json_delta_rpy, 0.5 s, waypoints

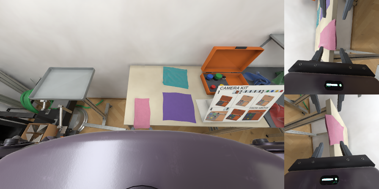R 222 -59 10, 85 40 -34, 38 -1 93, 55. L 222 65 12, 83 -42 -36, -39 1 -92, 55. Base. Head 0 60. Camera 117 0 727, 50 0 -87, 0 -100 0

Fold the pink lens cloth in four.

{"right": {"position": {"x": 1.7, "y": -0.1, "z": -7.6}, "rotation": {"roll": 0.0, "pitch": -1.1, "yaw": 0.0}}, "left": {"position": {"x": 3.1, "y": -0.9, "z": -13.4}, "rotation": {"roll": -0.1, "pitch": -2.0, "yaw": 0.0}}, "base": {"forward": 0.0, "left": -0.1, "turn_left": 0.0}}
